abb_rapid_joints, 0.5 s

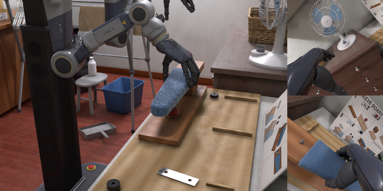R joints -35 9 27 112 -5 -83 4, 461 -132 118, -1 4 -100, 100 5 0, 71, tips 15 6 125, 21 95 127, 4 90 126, -12 89 122, -27 89 109. L joints 34 3 35 137 52 -103 -40, 323 357 243, 34 0 -94, -94 0 -34, 96, tips 15 12 123, 21 -106 124, 4 -106 125, -13 -107 122, -28 -104 102. Torso joints 639. Base. Camera 705 -1077 477, -33 86 -39, 93 36 -1
T_ROB_R: MoveAbsJ [-35.2,8.9,26.8,111.7,-5.2,-82.6,4.4], vmax, fine, tool0;
T_ROB_R: g_MoveTo 71.4;
T_ROB_R: Set_thumb [14.8,5.7,124.9];
T_ROB_R: Set_index [20.5,94.6,127.3];
T_ROB_R: Set_middle [3.6,89.6,125.5];
T_ROB_R: Set_ring [-12.5,88.7,121.9];
T_ROB_R: Set_little [-27.1,89.1,109.2];
T_ROB_L: MoveAbsJ [34.3,3.0,34.6,136.7,51.9,-103.4,-39.8], vmax, fine, tool0;
T_ROB_L: g_MoveTo 96.0;
T_ROB_L: Set_thumb [15.0,12.0,123.1];
T_ROB_L: Set_index [21.1,-105.7,124.2];
T_ROB_L: Set_middle [4.0,-106.2,125.3];
T_ROB_L: Set_ring [-12.6,-106.9,121.5];
T_ROB_L: Set_little [-28.2,-104.4,102.2];
Set_torso [639.5];
Set_base [0.0,0.0,0.0];

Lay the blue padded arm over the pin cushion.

T_ROB_R: MoveAbsJ [-34.5,8.2,27.5,111.9,-2.9,-81.8,3.9], vmax, fine, tool0;
T_ROB_R: g_MoveTo 56.1;
T_ROB_R: Set_thumb [16.5,52.2,114.1];
T_ROB_R: Set_index [19.7,73.9,128.9];
T_ROB_R: Set_middle [3.9,69.6,122.4];
T_ROB_R: Set_ring [-12.3,84.3,121.9];
T_ROB_R: Set_little [-27.3,90.2,109.2];
T_ROB_L: MoveAbsJ [34.3,2.9,34.6,136.7,51.9,-103.3,-39.8], vmax, fine, tool0;
